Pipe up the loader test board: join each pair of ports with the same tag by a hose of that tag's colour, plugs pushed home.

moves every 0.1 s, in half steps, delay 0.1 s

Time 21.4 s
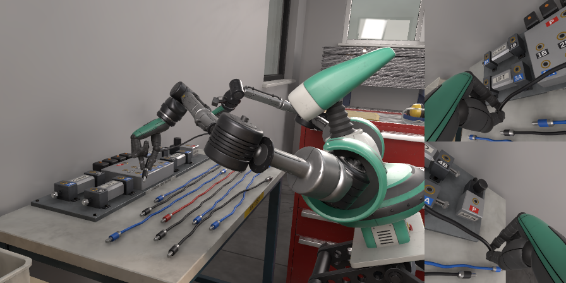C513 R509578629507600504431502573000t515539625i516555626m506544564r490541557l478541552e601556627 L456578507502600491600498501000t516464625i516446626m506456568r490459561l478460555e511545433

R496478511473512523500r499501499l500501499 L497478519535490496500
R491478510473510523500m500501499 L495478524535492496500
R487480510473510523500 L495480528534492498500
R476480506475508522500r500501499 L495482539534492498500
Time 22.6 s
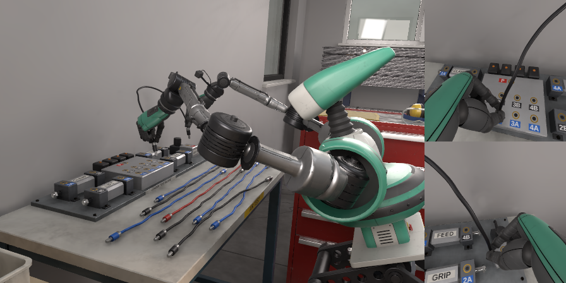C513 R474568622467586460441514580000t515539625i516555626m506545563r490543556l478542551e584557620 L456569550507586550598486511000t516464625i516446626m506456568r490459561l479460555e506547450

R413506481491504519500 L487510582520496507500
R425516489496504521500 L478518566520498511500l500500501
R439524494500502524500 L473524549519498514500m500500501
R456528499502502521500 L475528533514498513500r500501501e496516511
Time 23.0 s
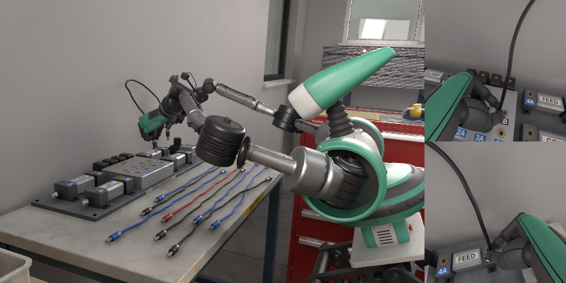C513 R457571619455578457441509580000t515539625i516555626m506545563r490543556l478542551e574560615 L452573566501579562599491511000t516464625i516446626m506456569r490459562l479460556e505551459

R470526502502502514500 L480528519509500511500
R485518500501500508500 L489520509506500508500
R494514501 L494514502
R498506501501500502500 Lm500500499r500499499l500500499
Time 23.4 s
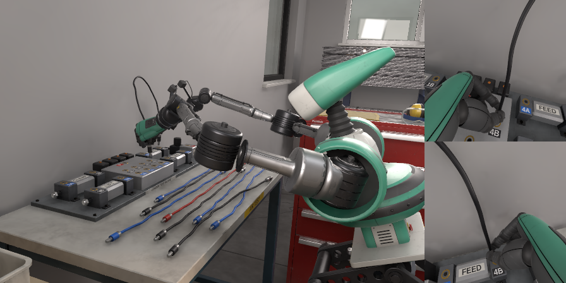C513 R452575620449575458441505580000t515539625i516555626m506545563r490543556l478542551e574563614 L449578569496575566599496511000t516464625i516446626m506456570r490459562l479460556e504553459

Lr500499498
hold
R502498499 Lm500500499
hold
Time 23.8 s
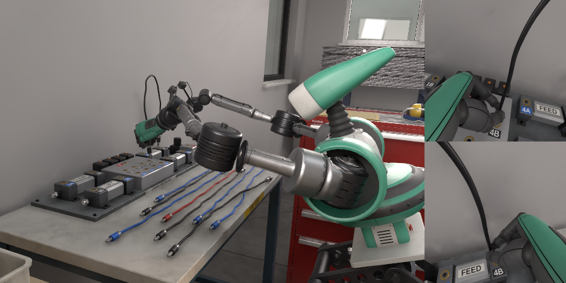C513 R452576620449575458441505581000t515539625i516555626m506545563r490543556l478542551e574564614 L449578569496575566599496511000t516464625i516446626m506456568r490459561l478460555e504553459

hold
R502498499 L502498499
R502496499
hold
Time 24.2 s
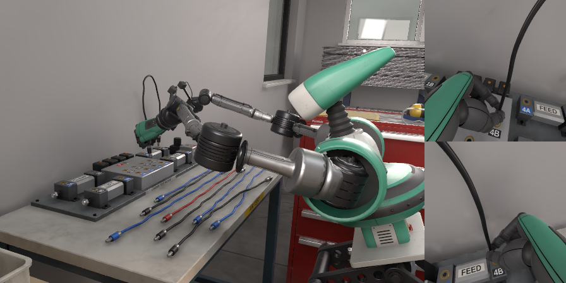C513 R452576620449575458441504581000t515539625i516555626m506545563r490543556l478542551e574564615 L449578569496575565599496511000t516464625i516446626m506456568r490459561l478460555e504553459

hold
hold
hold
hold
R502502506 L497502503
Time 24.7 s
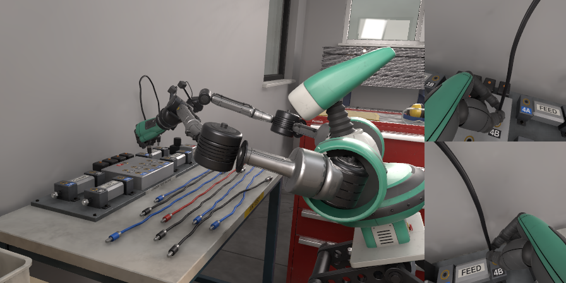C513 R452575620449575458441505581000t515539625i516555626m506545563r490543556l478542551e574564615 L449578569496575565599496511000t516464625i516446626m506456568r490459561l478460555e504553459

R503504512 L494506507
R502504510 L496508506
R502504504 L498506501
R502504499 L499504498
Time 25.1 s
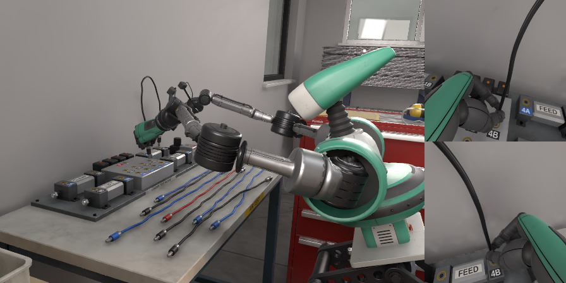C513 R452576621449575458441505580000t515539625i516555626m506545563r490543556l478542551e574564615 L448580570496576565599496511000t516464625i516446626m506456568r490459561l478460555e504554461

R502504499 L499504498
R500506500 L500508500
R500510500e503496503 L502510499
R502512499 L502512499
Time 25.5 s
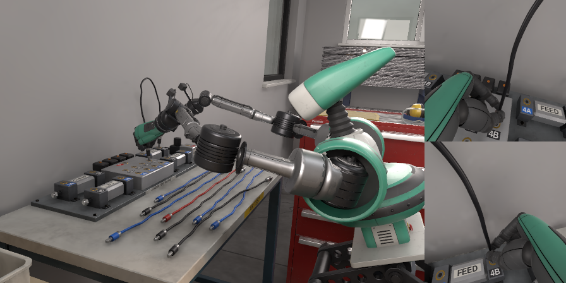C513 R452578621449575458441504580000t515539625i516555626m506545563r490543556l478542551e574564615 L448581570496575565599496511000t516464625i516446626m506456568r490459561l478460555e504555460

R502510499 L502512499
R500510500 L502510499
hold
L498508501
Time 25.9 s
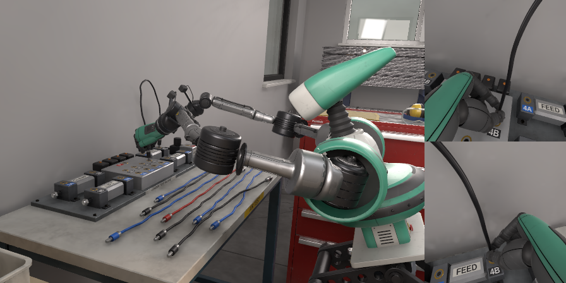C513 R453579621449575458441504581000t515539625i516555626m506545563r490543556l478542551e575564616 L448582570496575566599496511000t516464625i516446626m506456568r490459561l478460555e504556460

Lm500500501r500500501
Ll501500501
Lt500492498
Lm500500501
R497508499501500497500 L503510501500500504500
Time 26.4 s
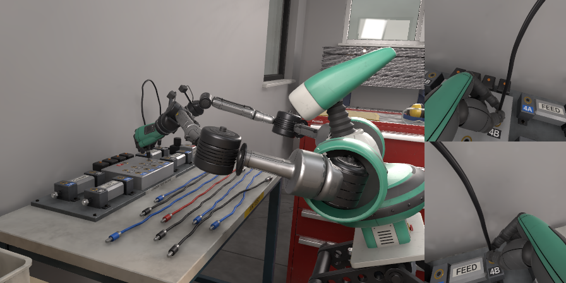C513 R453579621449575458441504581000t515539625i516555626m506545563r490543556l478542551e575565616 L448582570496575566599496511000t516464625i516446626m506456569r490459562l479460556e504556460

R496510500504500494500 L506512499500500511500
R495510498505500491500 L509514496502500514500
R495512498503500492500 L507516497501500513500e500500485
R495522498501500493500 L504524500501500506500e499502494
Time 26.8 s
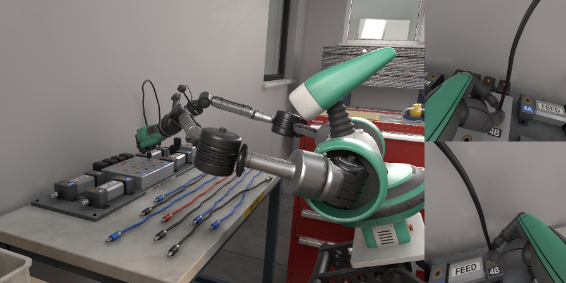C513 R452579621451578460441504581000t515539625i516555626m506545563r490543556l478542551e573564614 L449583569489573567599504511000t516464625i516446626m506456570r490459562l479460556e503556457

R496534502 L502530504e498510496
R496544502 L499544503e497514499
R496556502 L498556501
R494558502t503529487i506470486 L497560503
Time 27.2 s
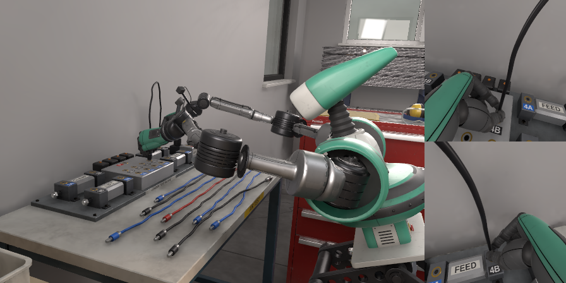C513 R453581620451577460441504581000t516539625i516555626m506545563r490543556l478542551e573565614 L450584569487571569599508511000t518464625i516446626m506456570r490459562l479460556e503557456

R493560503t501523491i504476490m500500501r500500501 L496558506
R493560503t501518494i503481493m500500502r500500502l501500501 L496546511494502496500
R492558501t500512496i502487496m500499503r500499503l501499502 L494536511
R492546501m500499504r500499503l501499503 L494506516
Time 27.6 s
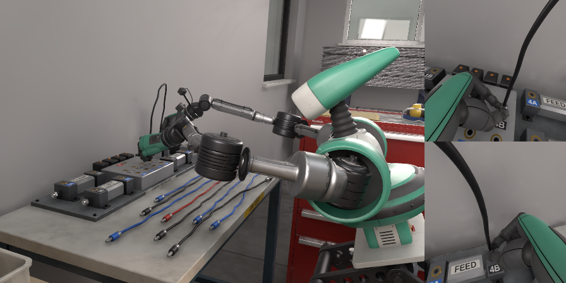C513 R452582620450577460441503581000t516538626i517554626m506545565r490542558l479541552e574566615 L449591567487573568599507511000t516462624i516448626m506456570r490459562l479460556e503559455

R494532501501500491500i501488496m500499504r500499503l500499503 L498486516
R494518501m500500503r500499503l500499503 L500474515
R496508500m500500502 L502464514
R498502501 L504468514
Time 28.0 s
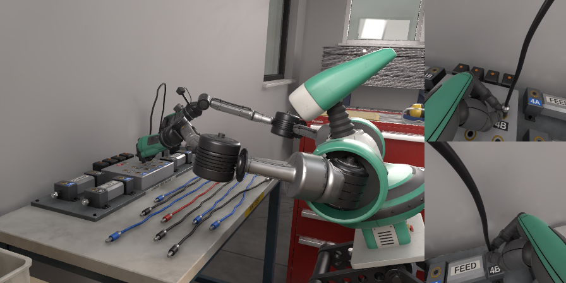C513 R452581621452578460441504581000t516537626i517553626m506544569r490541561l478540555e573565614 L449588567488574567599506511000t512461624i517449626m506456570r490459562l479460556e503558456

R498500501t501514496i502487496 L505476511
R498502501t501516495i502486495 L504488509
R500502500i502485495 Lt503494498i502509497
Rt501517494i503483494m500500499r500500499l501500499 L502496506t503493498i502510496
